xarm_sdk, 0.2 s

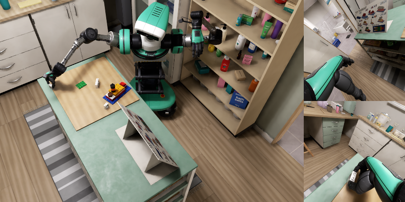R 481 -705 42, 16 -14 -98, -66 -75 0, 15, tips 15 24 124, 15 65 125, 6 44 67, -10 40 60, -21 40 54. L 421 276 276, 1 0 -100, -100 0 -1, 96, tips 15 12 123, 21 -106 124, 4 -106 125, -13 -107 122, -28 -104 102. Base. Camera 1761 -91 1412, -63 5 -78, 6 100 1
right.set_servo_cartesian([481.1, -705.3, 42.5, -180.0, -12.4, -41.2])
right.set_gripper_position(135)
right.move_thumb(15.1, 24.2, 124.2)
right.move_index(15.0, 64.8, 125.2)
right.move_middle(6.2, 44.1, 67.2)
right.move_ring(-10.2, 40.2, 59.8)
right.move_little(-21.4, 39.5, 54.4)
left.set_servo_cartesian([420.8, 275.8, 276.4, -179.6, 0.2, -89.9])
left.set_gripper_position(850)
left.move_thumb(15.1, 12.1, 123.0)
left.move_index(21.1, -105.7, 124.2)
left.move_middle(4.0, -106.2, 125.3)
left.move_ring(-12.5, -106.9, 121.5)
left.move_little(-28.1, -104.4, 102.2)
base.move(0.0, 0.0, 0.0)

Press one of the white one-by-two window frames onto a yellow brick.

right.set_servo_cartesian([481.3, -705.7, 51.2, -180.0, -12.4, -41.2])
right.set_gripper_position(6)
right.move_thumb(17.2, 47.3, 117.5)
right.move_index(18.3, 44.2, 117.7)
right.move_middle(6.2, 44.0, 65.6)
right.move_ring(-10.2, 40.8, 58.0)
right.move_little(-21.3, 40.5, 52.7)
left.set_servo_cartesian([420.9, 275.8, 276.4, -179.6, 0.2, -89.9])
left.move_thumb(15.1, 12.0, 123.1)
